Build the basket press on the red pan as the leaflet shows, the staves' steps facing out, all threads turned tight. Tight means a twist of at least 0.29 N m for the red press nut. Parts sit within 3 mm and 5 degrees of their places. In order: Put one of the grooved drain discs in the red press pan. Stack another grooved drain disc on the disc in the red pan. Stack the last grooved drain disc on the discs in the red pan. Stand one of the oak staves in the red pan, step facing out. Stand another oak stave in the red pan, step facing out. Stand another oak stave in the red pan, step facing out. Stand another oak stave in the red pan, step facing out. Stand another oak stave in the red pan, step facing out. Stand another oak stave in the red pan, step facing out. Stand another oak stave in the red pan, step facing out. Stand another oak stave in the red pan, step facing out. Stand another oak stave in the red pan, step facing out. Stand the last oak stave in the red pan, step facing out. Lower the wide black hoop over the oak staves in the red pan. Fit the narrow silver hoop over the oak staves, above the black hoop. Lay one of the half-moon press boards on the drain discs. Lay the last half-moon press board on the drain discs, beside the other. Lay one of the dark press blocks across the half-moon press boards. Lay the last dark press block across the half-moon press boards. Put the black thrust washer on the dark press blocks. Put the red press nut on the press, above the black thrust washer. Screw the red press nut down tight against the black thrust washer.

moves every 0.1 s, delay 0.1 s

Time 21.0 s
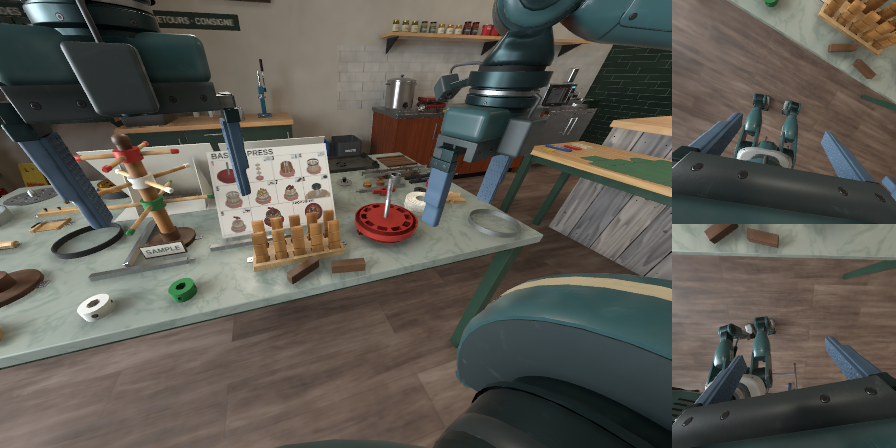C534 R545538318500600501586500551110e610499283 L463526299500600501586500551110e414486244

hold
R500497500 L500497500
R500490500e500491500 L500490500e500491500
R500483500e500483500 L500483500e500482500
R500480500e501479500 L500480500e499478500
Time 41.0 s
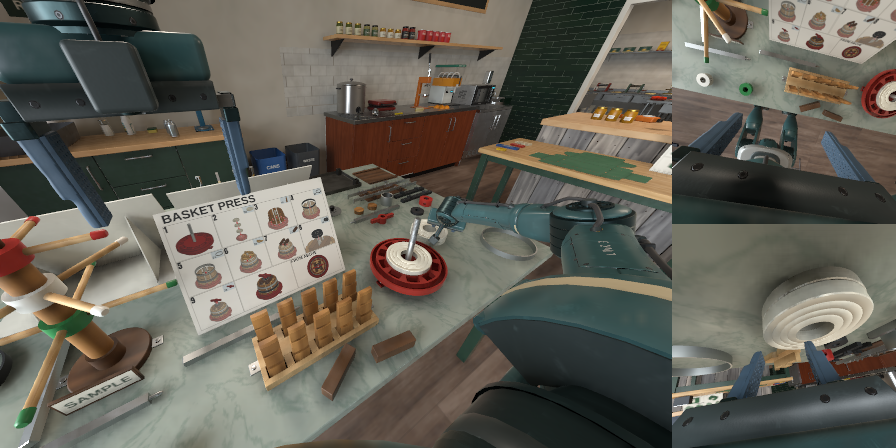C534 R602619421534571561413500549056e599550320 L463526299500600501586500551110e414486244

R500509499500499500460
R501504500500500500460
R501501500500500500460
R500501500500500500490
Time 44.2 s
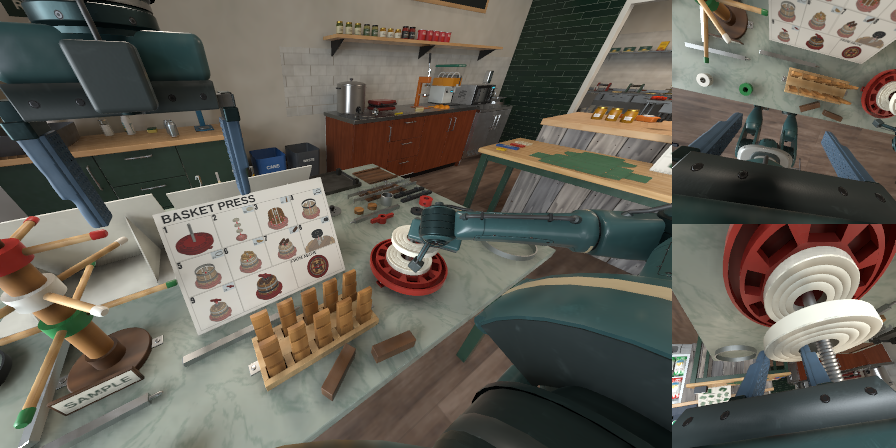C534 R569599373535570562413500549042e614541303 L463526299500600501586500551110e414486244

R500523499
R499511499
hold
R500500500
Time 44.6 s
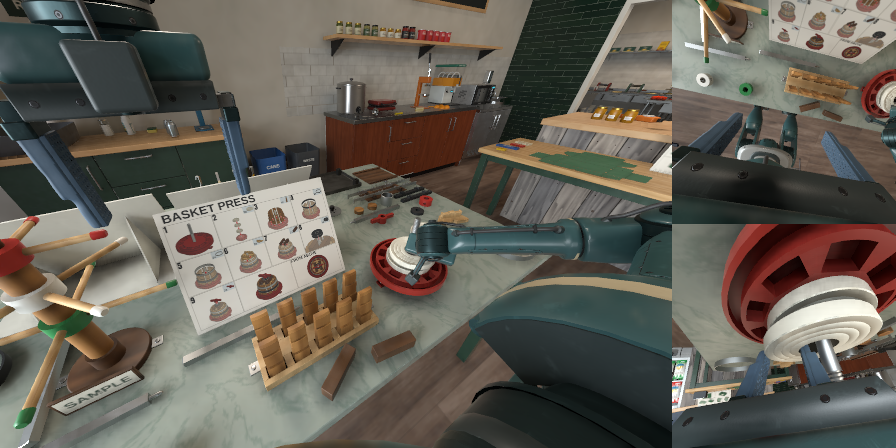C534 R569607372534571562413500549042e613543305 L463526299500600501586500551110e414486244

hold
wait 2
R499499500
R497500501501500500500
R496501502
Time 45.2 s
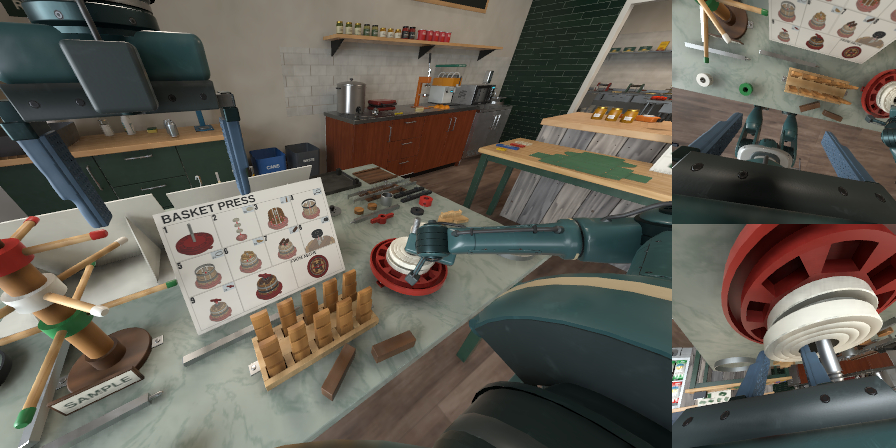C534 R569607372534571562413500549042e613543305 L463526299500600501586500551110e414486244

R496502502
R497502501
R498503500
R500503500500500500510
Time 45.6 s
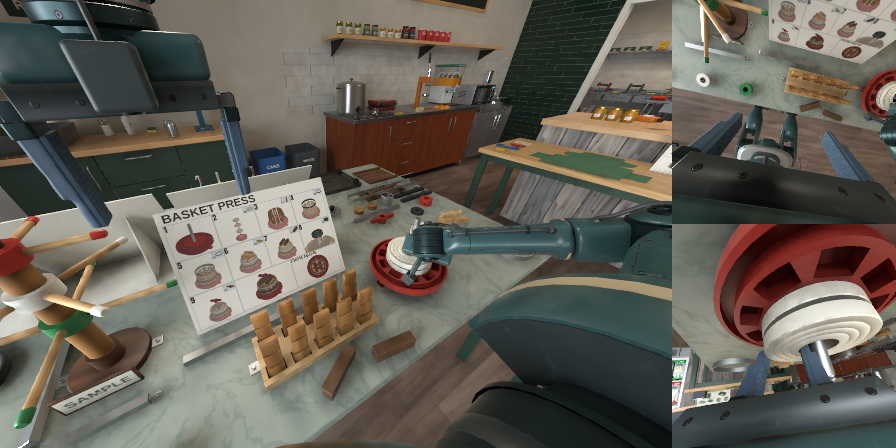C534 R568608373535570562413500549042e612544307 L463526299500600501586500551110e414486244

R500502500500500500504
hold
R499500501
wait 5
R497493498
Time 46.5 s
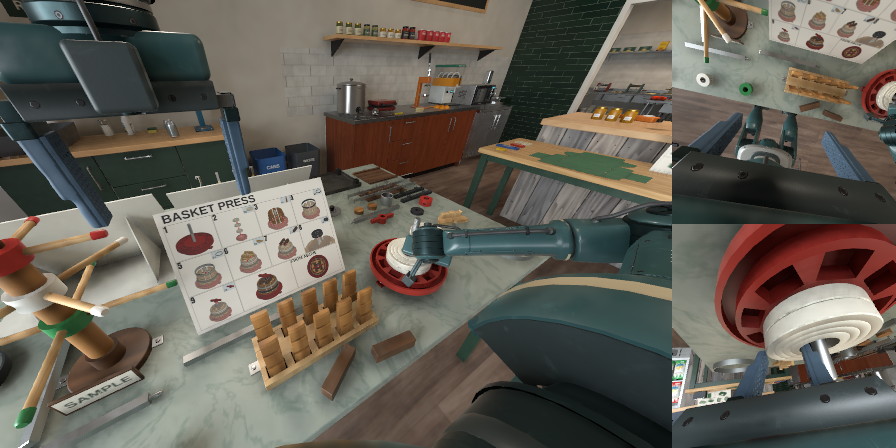C534 R568609373535570562413500549046e612544307 L463526299500600501586500551110e414486244

R496487494
R495484485
R495484477
R495486474
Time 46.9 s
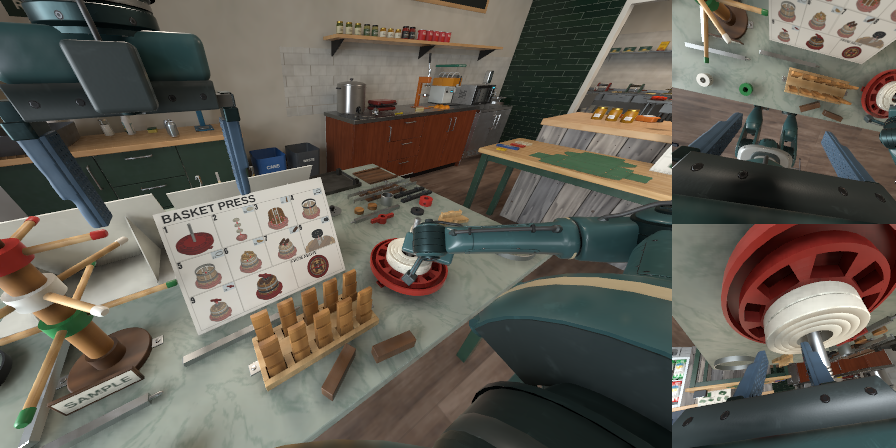C534 R567605370534570562413500549046e613543306 L463526299500600501586500551110e414486244

R496487476
R498485486
R500480497
R504468507
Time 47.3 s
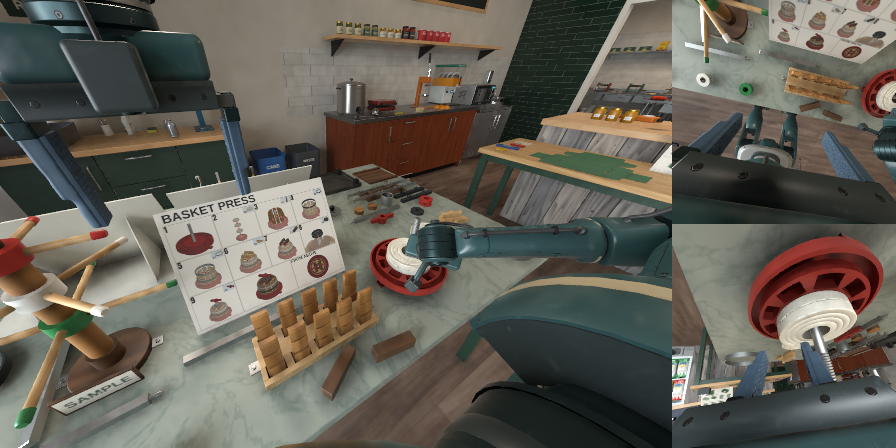C534 R565598361534570562413500548046e615541302 L463526299500600501586500551110e414486244

R508458515
R517461530
R526473544500500499510
R532490553
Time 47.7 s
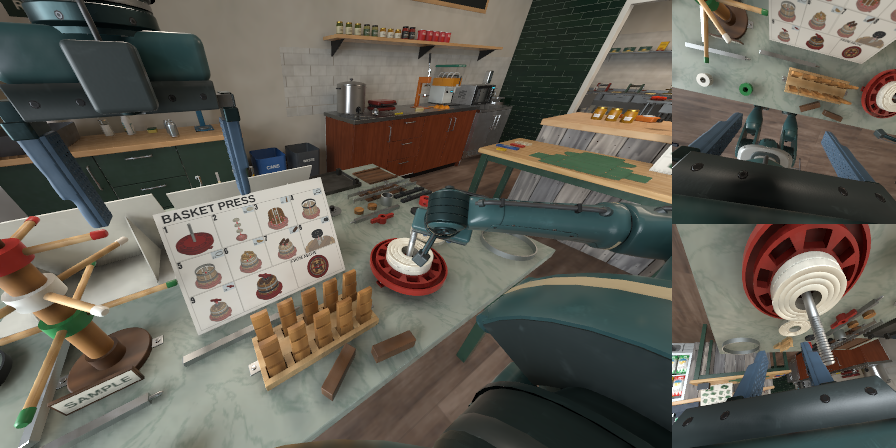C534 R567585365534571562413500549046e617539299 L463526299500600501586500551110e414486244

R533505555
R533517554
R532524553
R531529551
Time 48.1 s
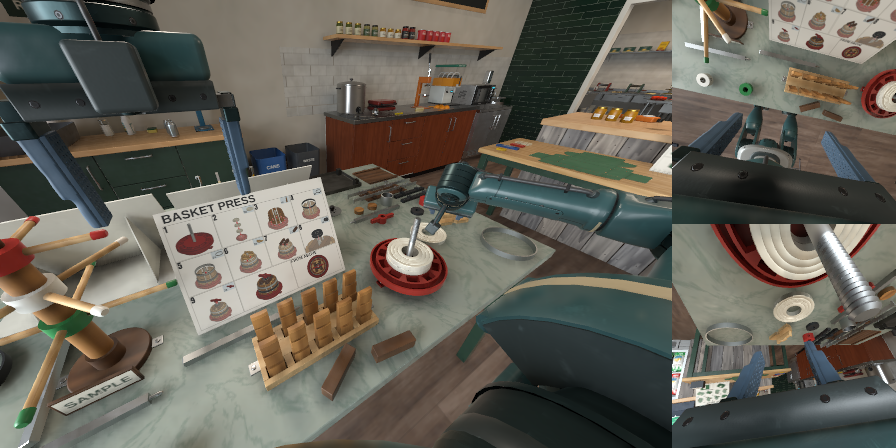C534 R582583390535571561413501549056e615540302 L463526299500600501586499551110e414486244

R530533549
R528538545
R525544542
R520548533e478514523
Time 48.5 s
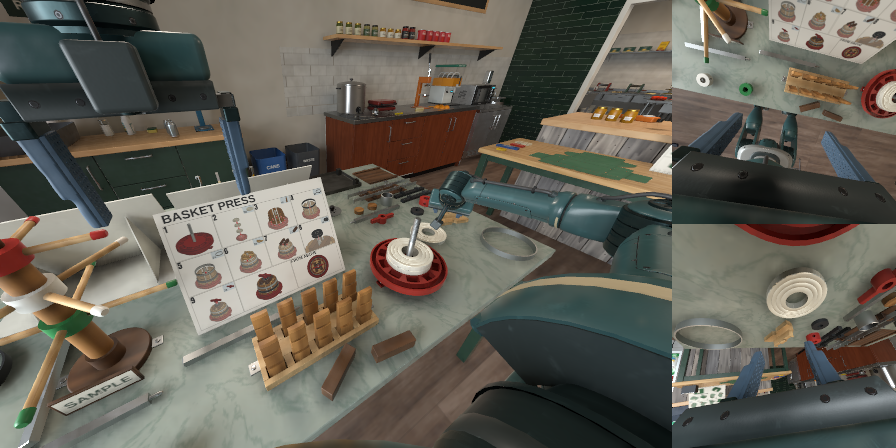C534 R595596411535571561413501549056e609544311 L463526299500600501586499551110e414486244

R514549523
R507539512
R502528503
R500515500
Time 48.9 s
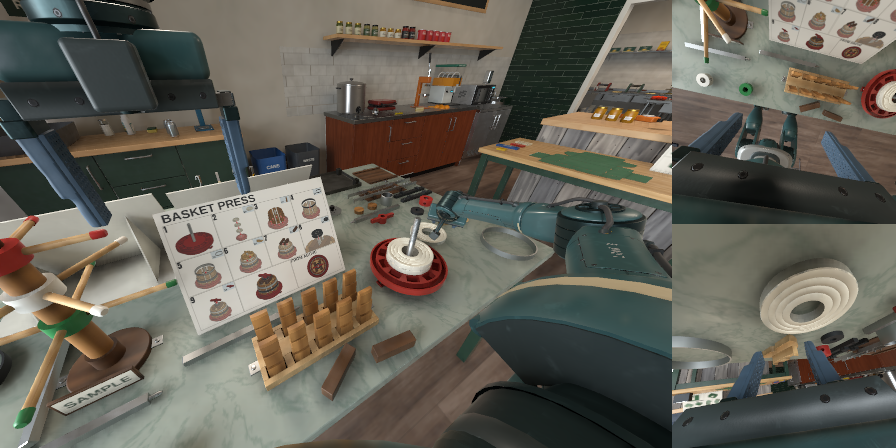C534 R602615421535571562413500549056e600551319 L463526299500600501586499551110e414486244

hold
hold
hold
hold
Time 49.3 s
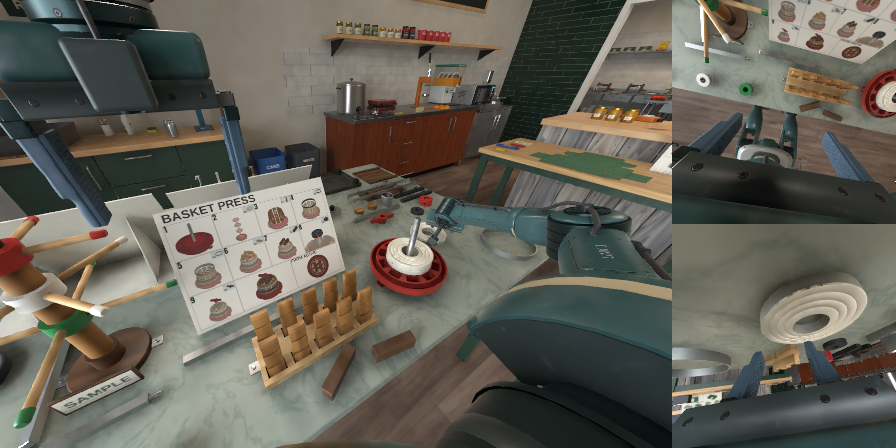C534 R602619421535570562413500549056e599552320 L463526299500600501586500551110e414486244

R500509500500500501500
R500517499
R500519499
R501515499500500500460
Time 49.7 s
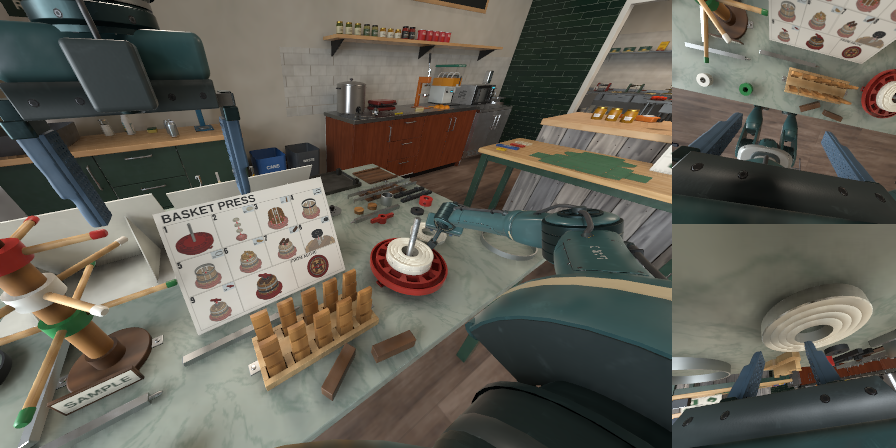C534 R602623421534571562413500549056e598553320 L463526299500600501586500551110e414486244

R500510499500500500460
R500505500500500500460
R500501500500500500460
R500501500499500500490
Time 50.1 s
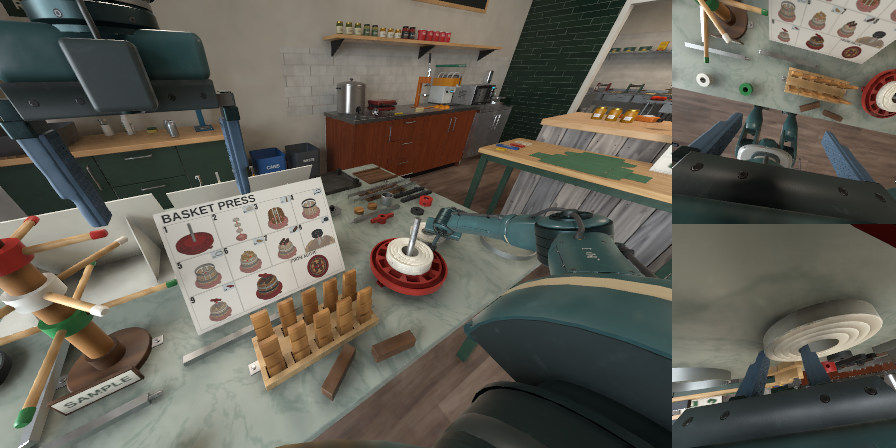C534 R602627421534571562413500549042e597555321 L463526299500600501586499551110e414486244

R500501500500500501490
R500501500500500500490
hold
hold
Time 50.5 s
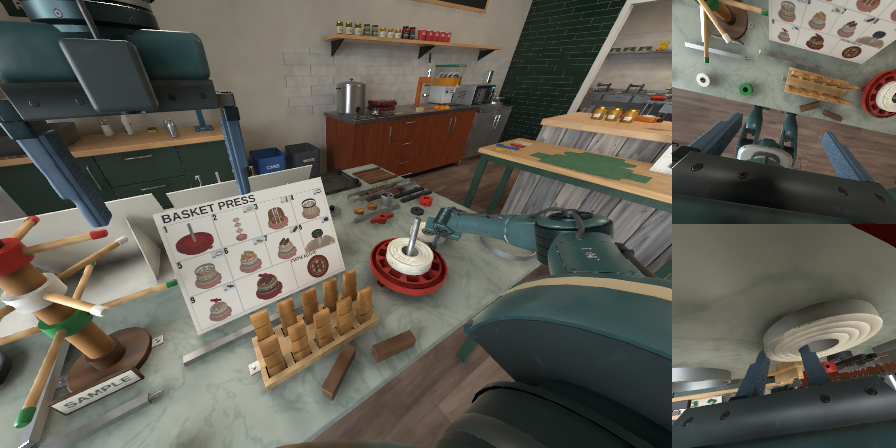C534 R602627421534571562413500549042e597555321 L463526299500600501586500551110e414486244

hold
R500491500
R499478499
R497459496
R493446490
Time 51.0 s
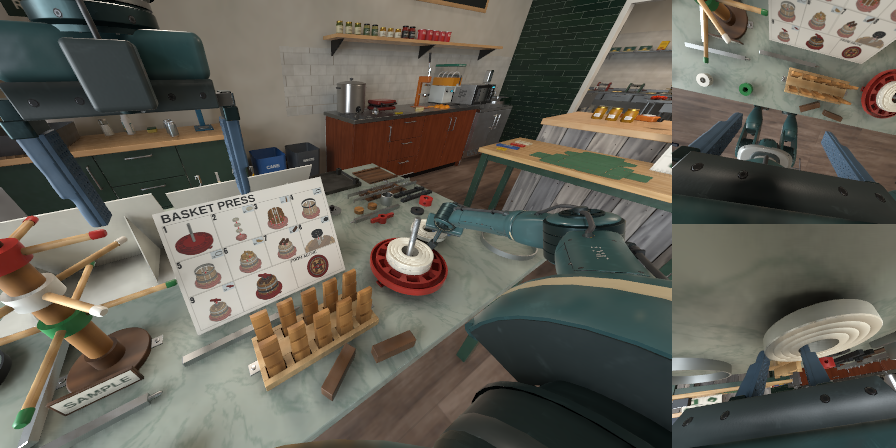C534 R602623421535571561413500549042e598553320 L463526299500600501586500551110e414486244

R488440482
R483440475
R479445469
R475448463
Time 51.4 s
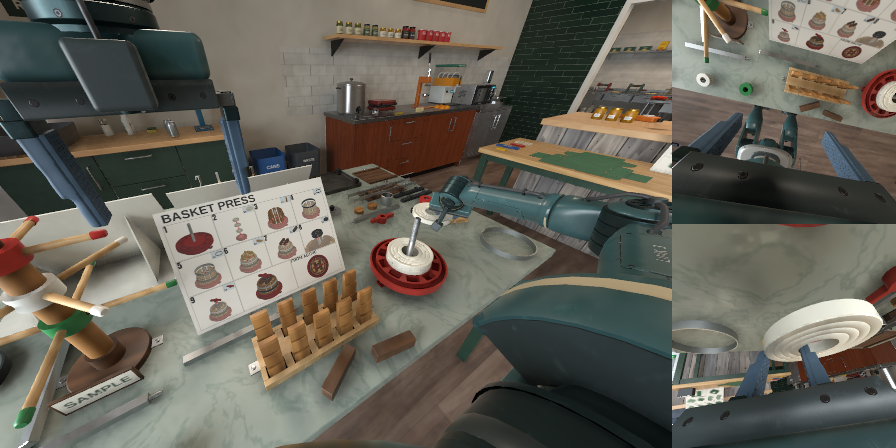C534 R596596412534571562413500549042e607545312 L463526299500600501586500551110e414486244

R472453458
R470458455
R468463453
R467466451
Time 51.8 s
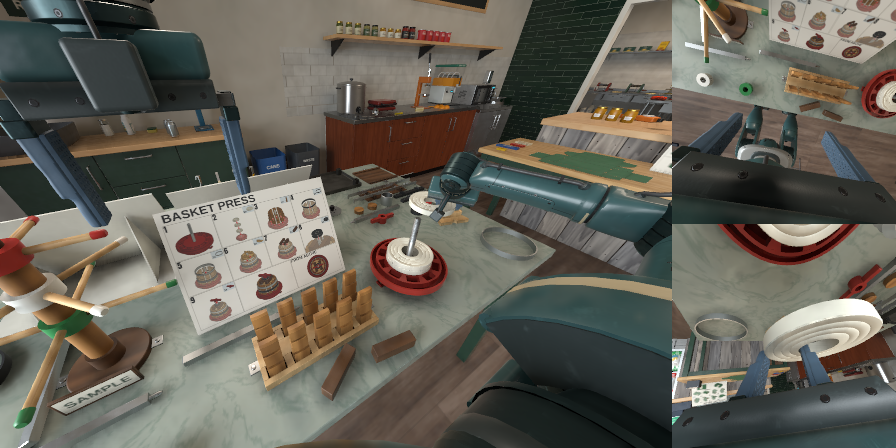C534 R586580396534571562413500548042e614541304 L463526299500600501586500551110e414486244

R468476452
R471490456
R480513470
R490533485
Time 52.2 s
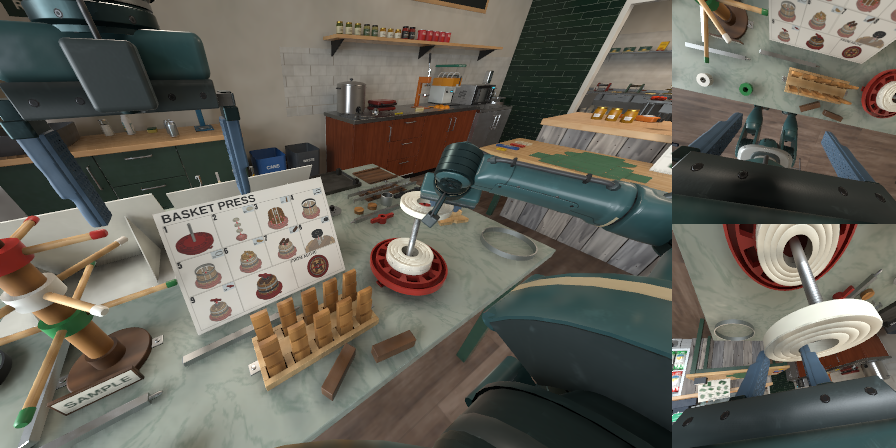C534 R571570375534570562412500548042e616539301 L463526299500600501586500551110e414486244

R497545495
R499547498
R499546499
R499544499
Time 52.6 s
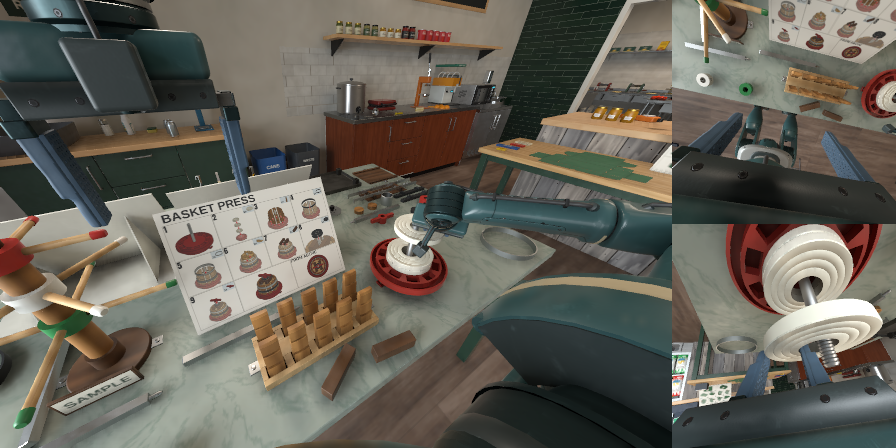C534 R570589373535571562413500549042e615540301 L463526299500600501586500551110e414486244

R499536499
R500526499
R500513499
hold
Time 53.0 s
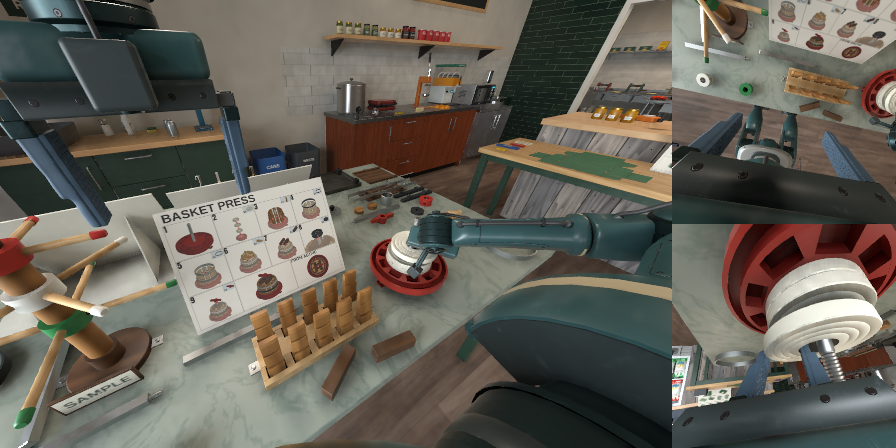C534 R570602373535570562413500549042e614542304 L463526299500600501586500551110e414486244

R499500500
hold
hold
R500499500500500501500
hold
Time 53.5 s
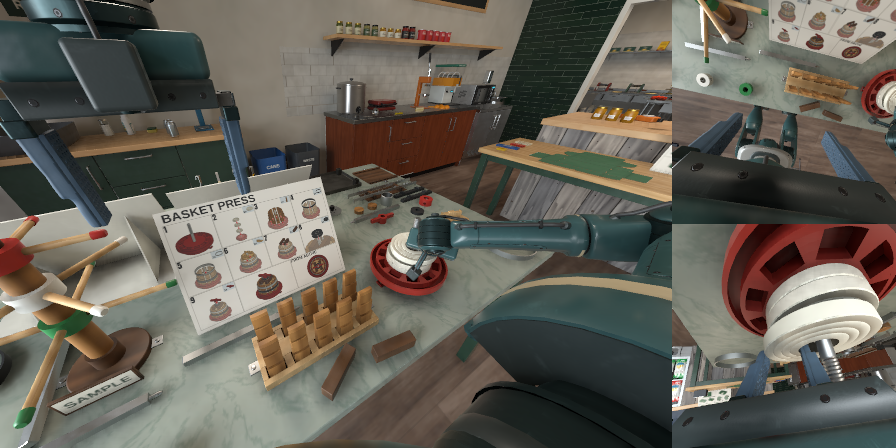C534 R570603373535571562413500549042e613542304 L463526299500600501586500551110e414486244

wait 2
R499500500
R497501501
R496502501
R496502501
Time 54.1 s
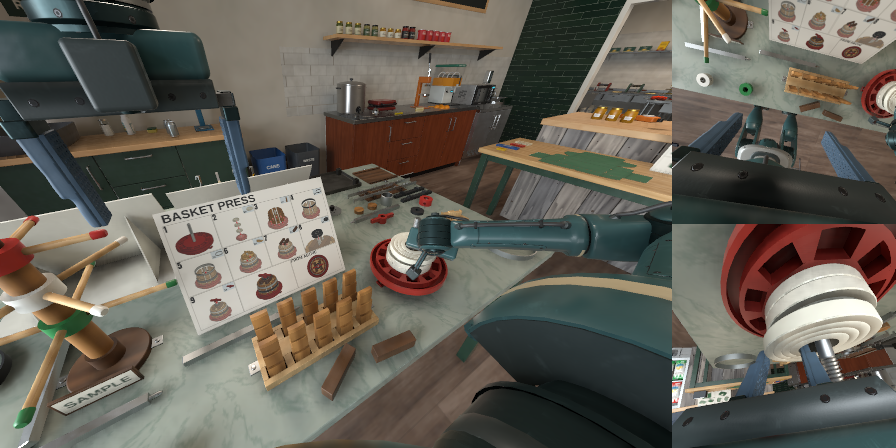C534 R569603373534571562413500549042e613542304 L463526299500600501586500551110e414486244

R497502501
R498503500500500500510
R499502500500500500504
R500501500
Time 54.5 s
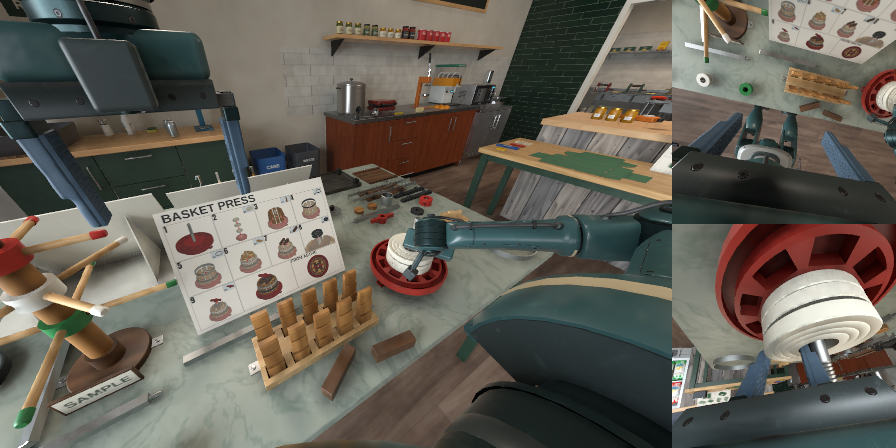C534 R568605373534571562413500549042e612543306 L463526299500600501586500551110e414486244

R500500500
hold
hold
hold
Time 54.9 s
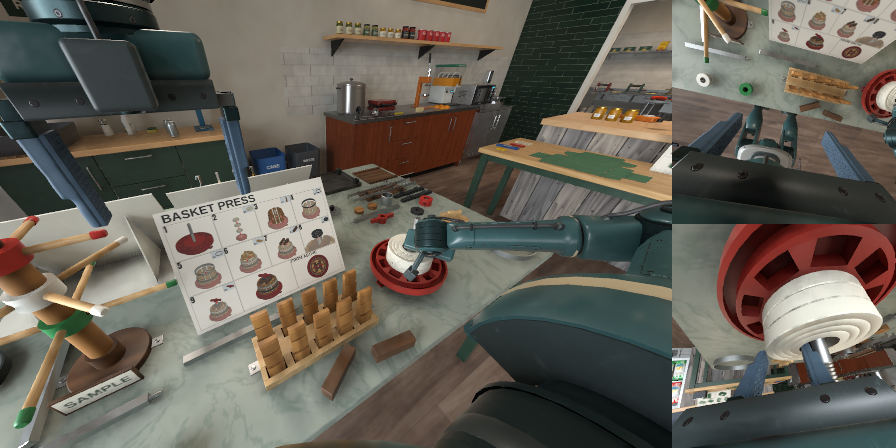C534 R568605373534571562413500549046e613543305 L463526299500600501586500551110e414486244

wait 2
R498493498 L493503496500498500500
R497487494 L484507490500496500500
R495484485 L472513482500494500500
R494484476 L463518476500491500500e467508472
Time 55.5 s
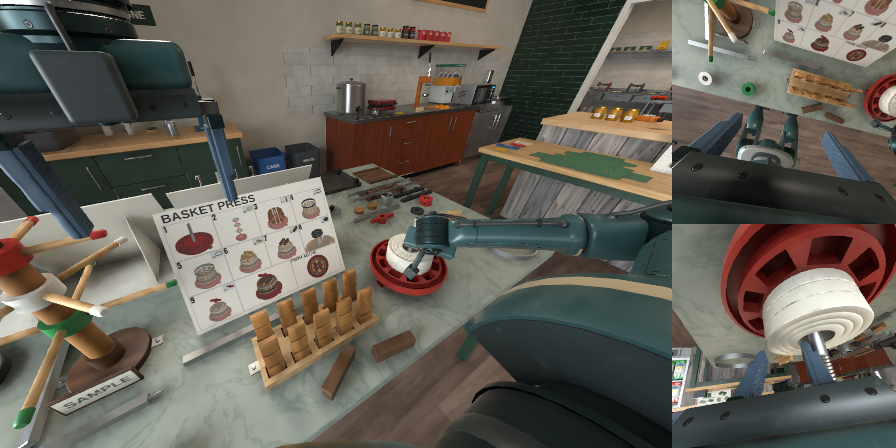C534 R567601371534571562413500549046e613542305 L459528296500600501584500555110e411486242

R495486474 L455522472500489500500e463511464
R495487477 L452524470500488500500e463515460
R495487484499501500500 L451525469499488500500e465519458
R493486490497502502500 L452524469499488500500e469522458
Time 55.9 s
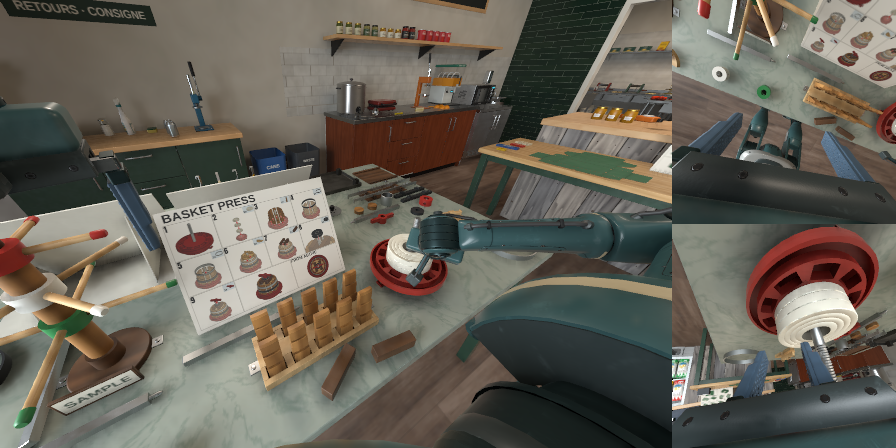C534 R565595361534571562413500549046e615540302 L439537284500600501574499568110e396491227

R482485489492506505500 L452524469499488500500e472525457
R469485482487511508484 L452524469500488500500e475528456
R455488474482515513500 L451524470500488501500e479530455
R445493469478518517500 L451525469499488501500e484533456
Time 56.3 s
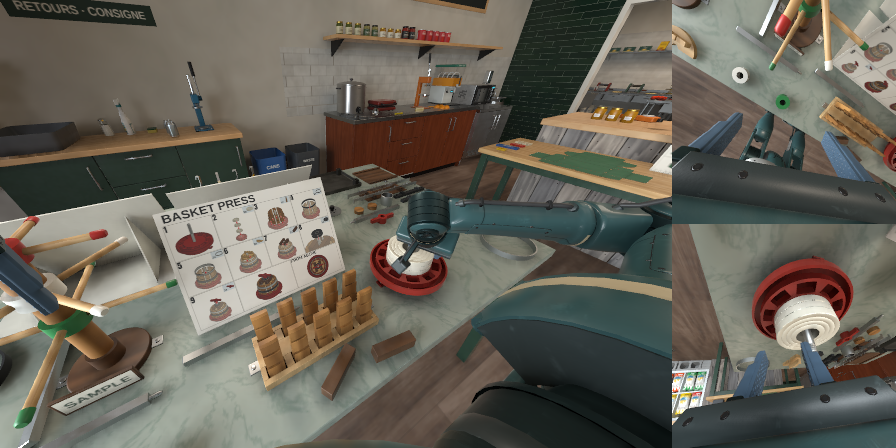C534 R557590356533579551417499556046e611542307 L421547272501600501562499578110e383502208

R440497466477520519500 L451525469499488500500e488535456
R439500466479520521500 L451524470499488500500
R444505469482518520500 L451524469500488501500
R453511474486515518500 L452525469500489501500
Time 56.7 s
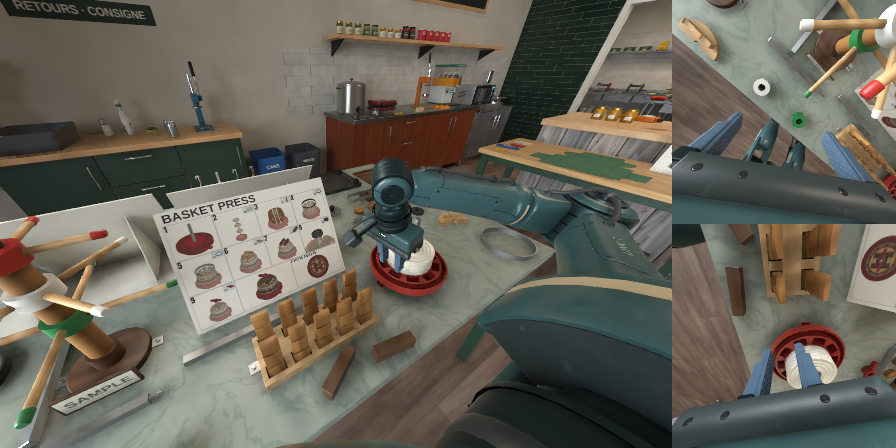C534 R533588342517597516435499576030e597547322 L401557259501600500547499588110e378517189

R470515484491510512500 L456523472499489501500
R485517492495505506500 L460520475499490501500
R495512498498502503500 L469515481500493501500
R499505500 L480510488500495500500
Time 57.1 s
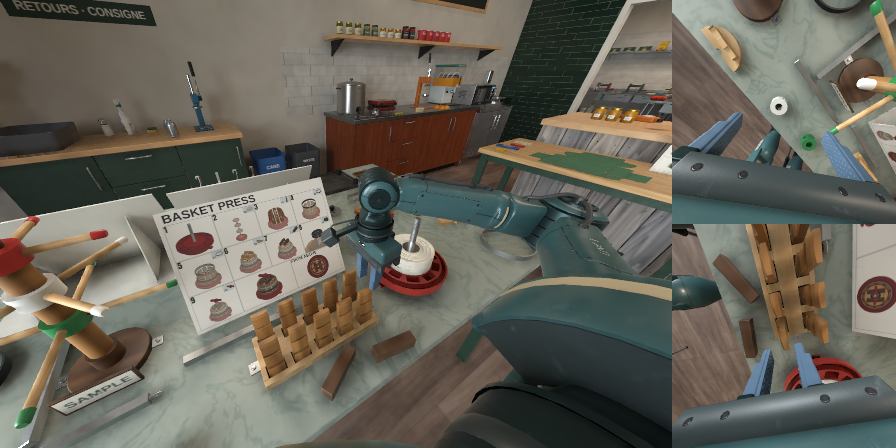C534 R519594334501600500448500585030e592550325 L380568245500600500531500595110e379532174

L490504495
R500501500
hold
hold
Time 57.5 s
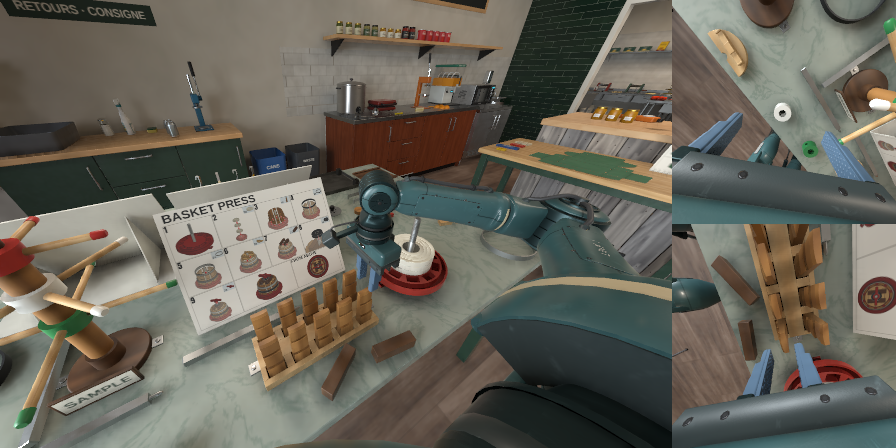C534 R519595335500600500448500586030e593551325 L376570243500600500528500596110e380536171

L500500500
hold
R500501500
R499507500
R499514500
R499519499500501500500
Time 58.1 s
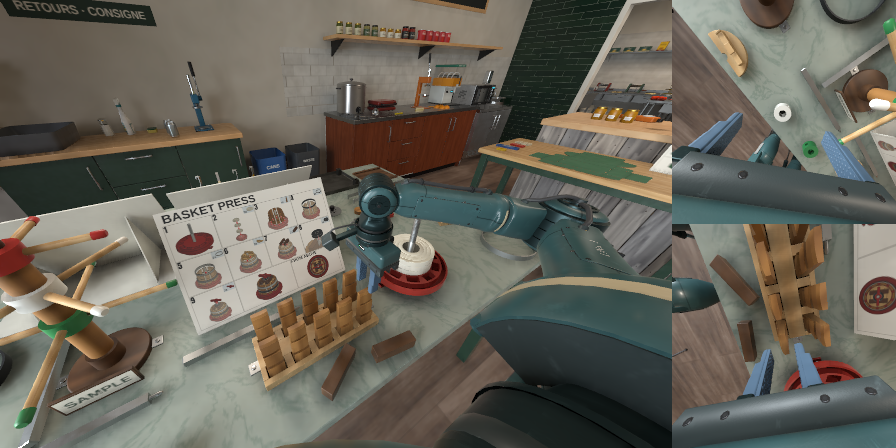C534 R519597335500600500448500586030e593551325 L376570243500600500528500596110e379536171

R500520499
R500518499
R500514500501500500470
R500509501
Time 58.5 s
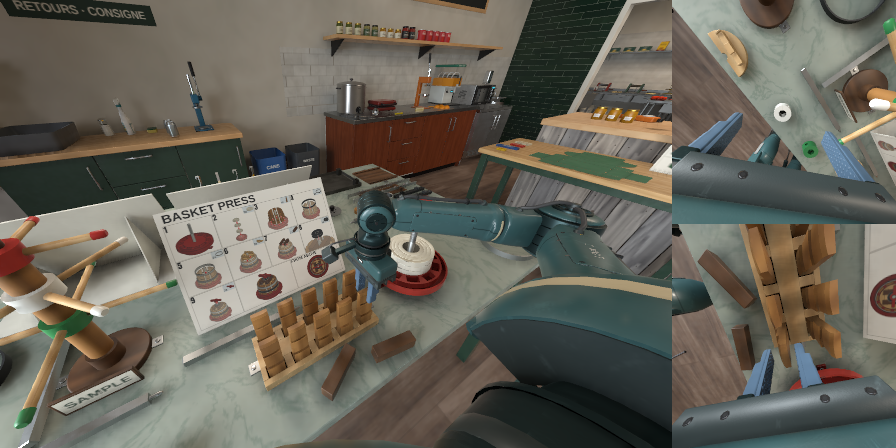C534 R519604334500600500449500586029e593554324 L376570243500600500528500596110e379536171

R500504500500500500500
hold
hold
hold
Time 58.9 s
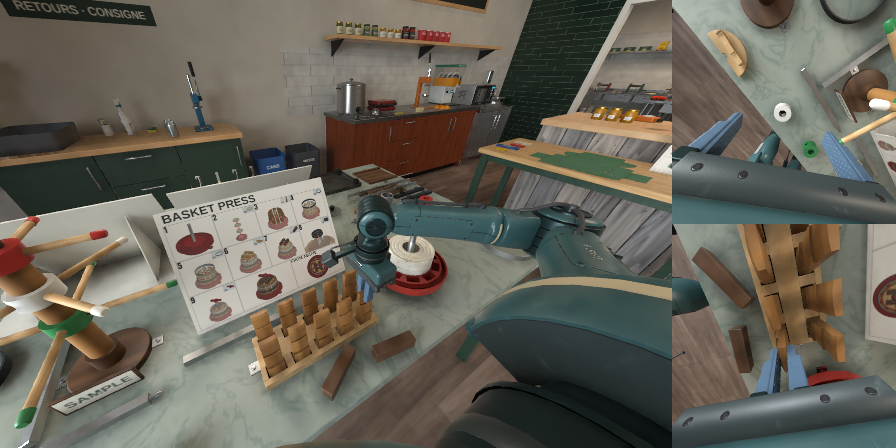C534 R519606334500600501449499586011e593554324 L376570243500600500528500596110e379536171

R500491500
R500479500
R501467502500503500500
R503460505500508500500
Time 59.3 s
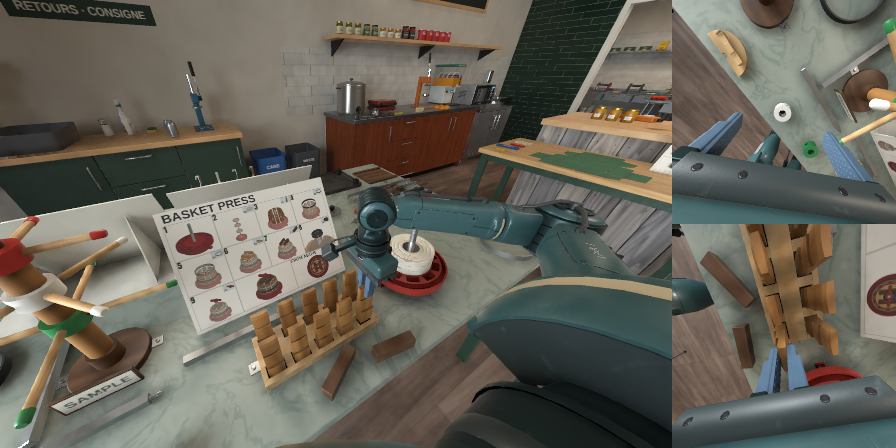C534 R519600334500600501450499586010e593553324 L376570243500600500528500596110e379536171

R509453511500522500500
R515452517500535499500e503482500
R518457521500544499500e506483498
R520463523500549500500
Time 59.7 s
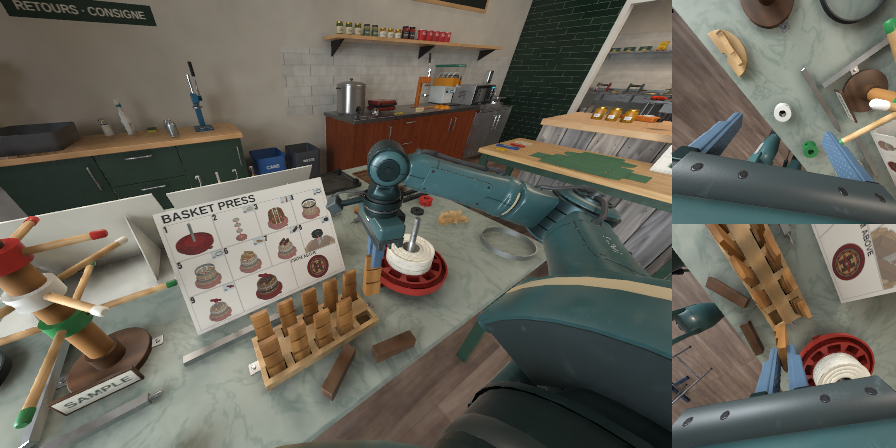C534 R523581340500600501485499599010e594547324 L376570243500600500528500596110e379536171

R520470523500551500500
R521474523500552499500
R521477524500552499500
R521479524500550500500
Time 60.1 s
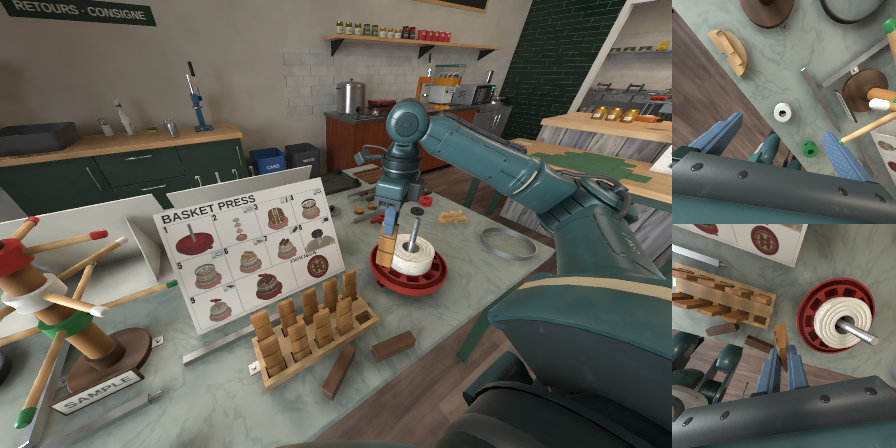C534 R532568349501600500557500582010e596543323 L376570243500600500528500596110e379536171

R521480524501551500500e504487496 Le500501500
R521482523501551499500e505482495
R520483523501551500500e503481496
R520484523500551500500e503484496
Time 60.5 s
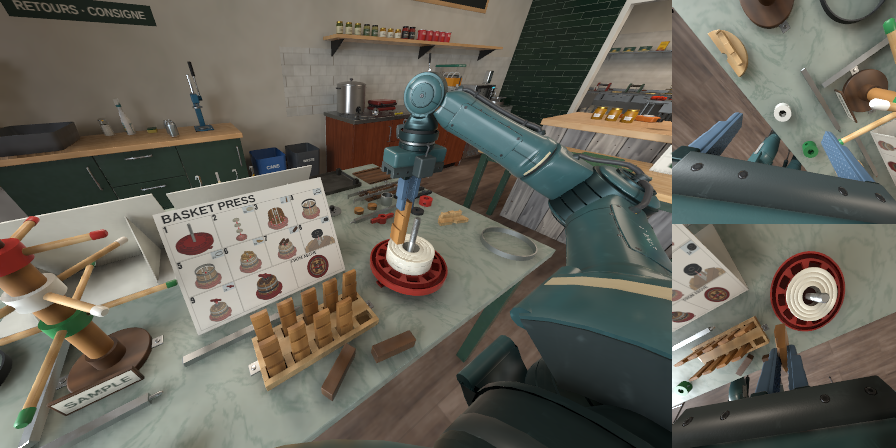C534 R541560359501600499598500521010e597538322 L376570243500600500528500596110e379536171

R521485523500551500500e501485497
R521487523501550499500e500487498
R521489523501551499500e499490499
R521491523501551500500e498490500
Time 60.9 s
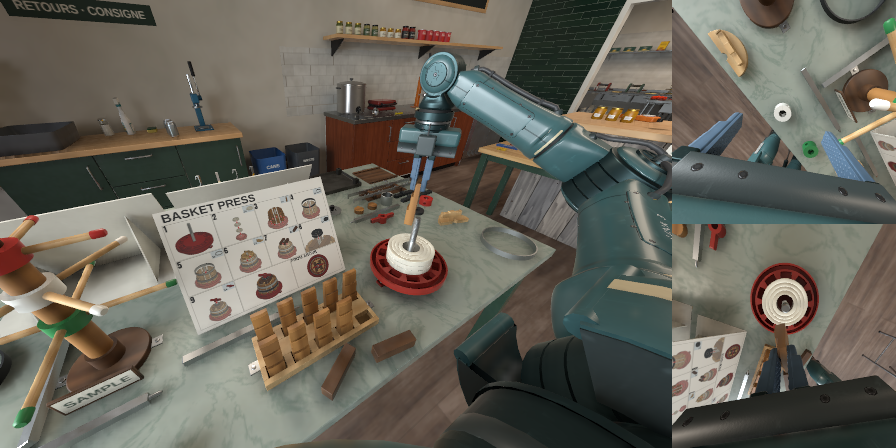C534 R550553369500600499586500449010e598531321 L376570243500600500528500596110e379536171

R521495523501551500500
R520498523501551499500
R520503523500551499500
R521509523501551500500
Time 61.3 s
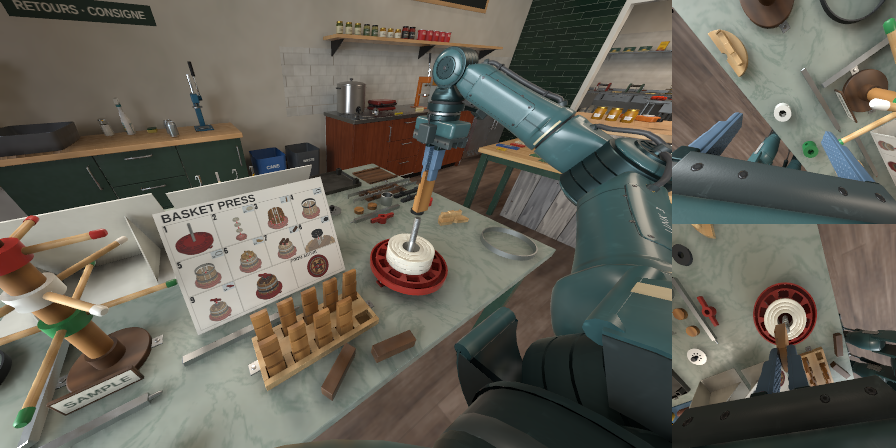C534 R559552379500600499527499404010e596528322 L376570243500600500528500596110e379536171

R521520523501550500500
R521531523501549499500
R518546519501543499500e504511499
R514557515501533500500e506513498
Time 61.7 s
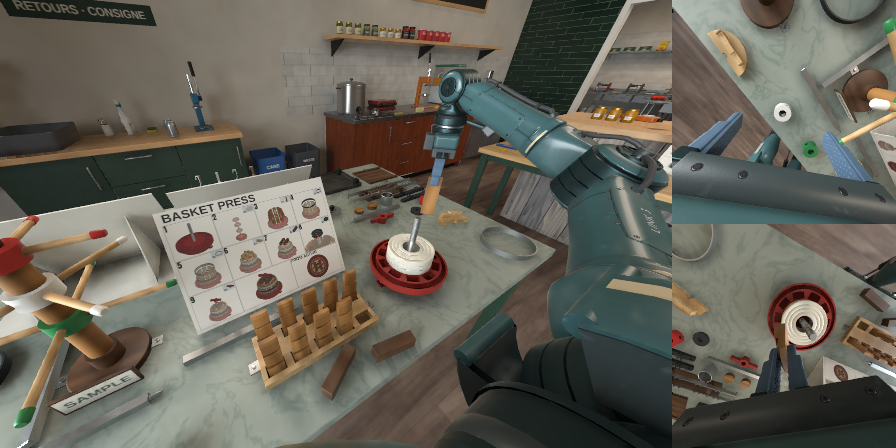C534 R568562388500600499456499410010e595531323 L376570243500600500528500596110e379536171

R508560508500521500500e506515497
R504555504500511500500e505512496
R501542501e504508497
R501526500e503507498
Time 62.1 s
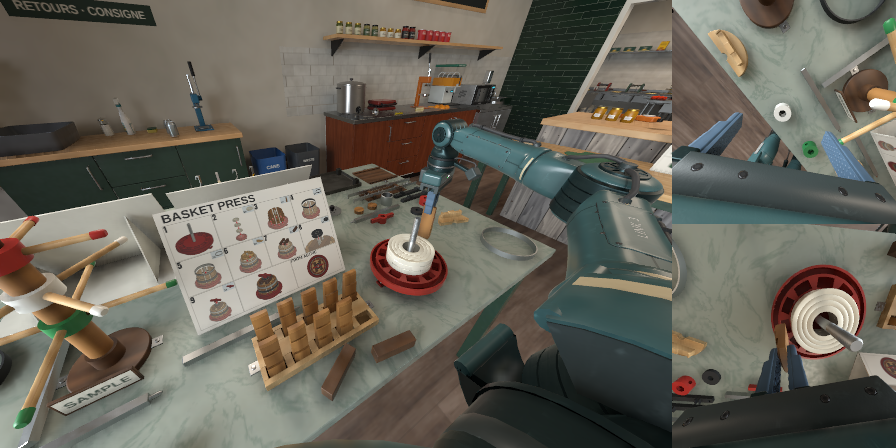C534 R571586392500600499433500426010e597536322 L376570243500600500528500596110e379536171

R500513499
hold
hold
hold
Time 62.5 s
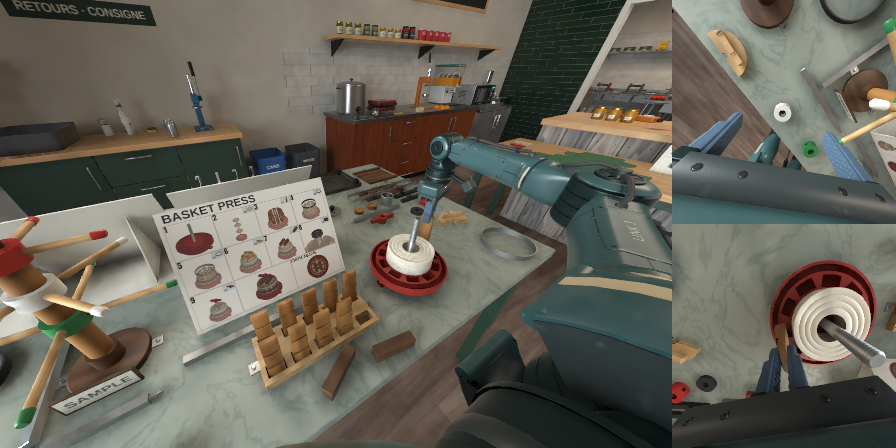C534 R571591392500600500433500425010e597538322 L376570243500600500528500596110e379536171

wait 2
R499500500
R497502498
R496503497
R497503497501500501500
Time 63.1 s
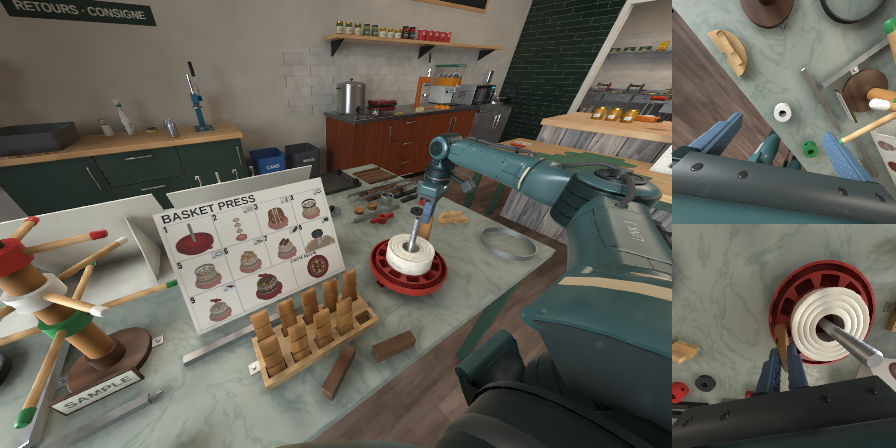C534 R570592391500600500433500425010e598538322 L376570243500600500528500596110e379536171

R497503498
R497504498
R498504498
R500505499
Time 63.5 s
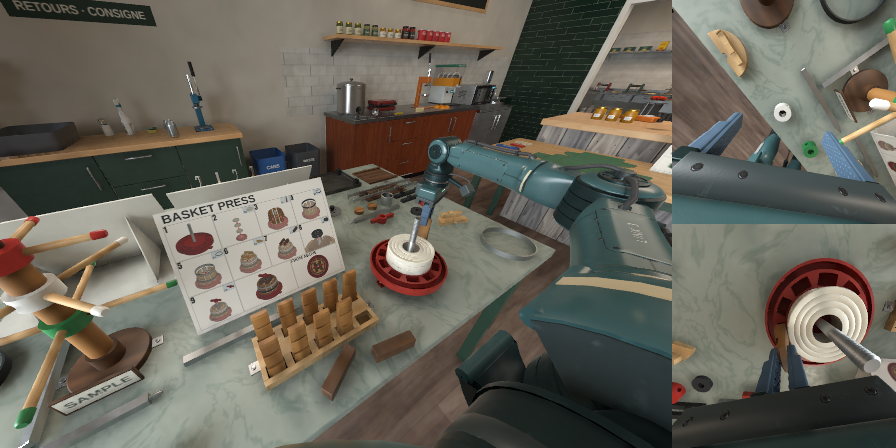C534 R569593390499600501433500425010e599539321 L376570243500600500528500596110e379536171

R500505500
R500506500
R500505500
R500505500
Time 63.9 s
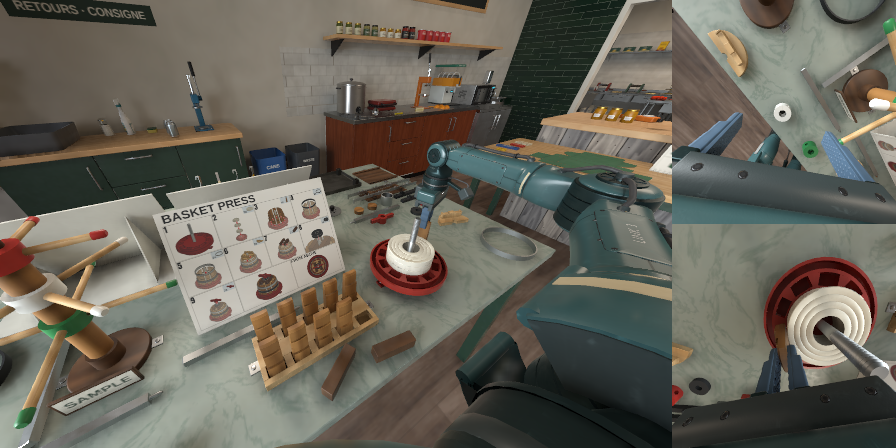C534 R569596390500600501433500425010e599539321 L376570243500600500528500596110e379536171

R500505500
R500505500
R500504500500500500515
hold
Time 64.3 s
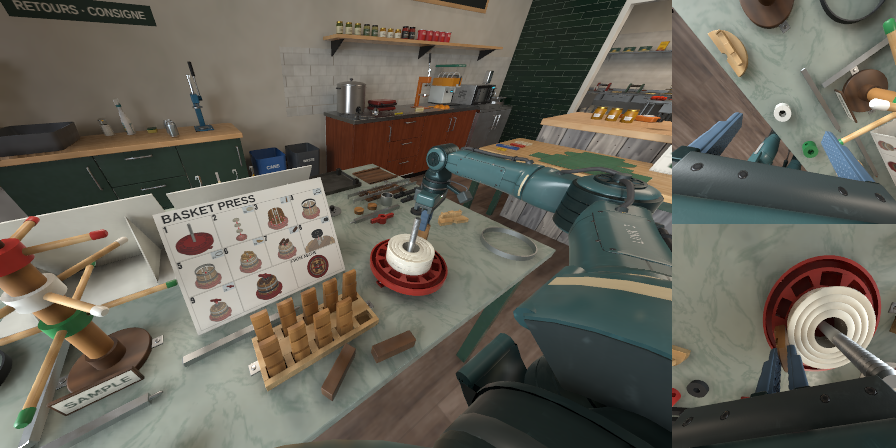C534 R569598390499600501433500425010e599540321 L376570243500600500528500596110e379536171

R500501500
hold
hold
hold
R500490500
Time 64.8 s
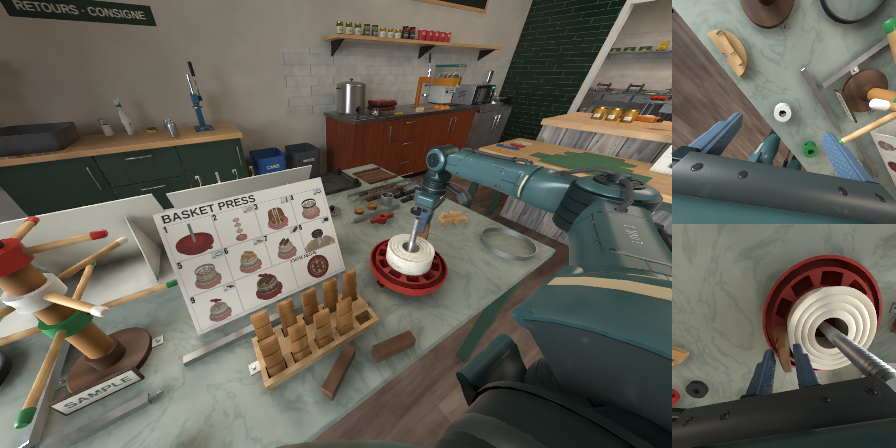C534 R569598390499600501433500425025e599540321 L376570243500600500528500596110e379536171

R500480500500499500500
R498469499500497500500
R496463497500492500500
R490461493500478500500
